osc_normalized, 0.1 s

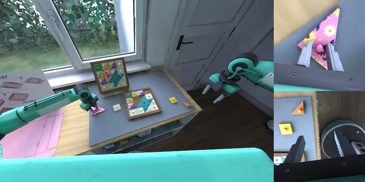R 432 -431 993, -1 0 -100, -92 -40 1, 60. L 494 302 791, 0 0 -100, 89 -45 0, 28. Base. Head -2 49. Camera 132 -4 1401, 66 -3 -75, -4 -100 0

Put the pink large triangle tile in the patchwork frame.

[0.000, 0.000, 0.000, 0.000, 0.000, 0.000, -0.10, 0.002, 0.003, 0.001, 0.000, 0.000, 0.000, 0.85, 0.000, 0.000, 0.000, 0.000, 0.000]
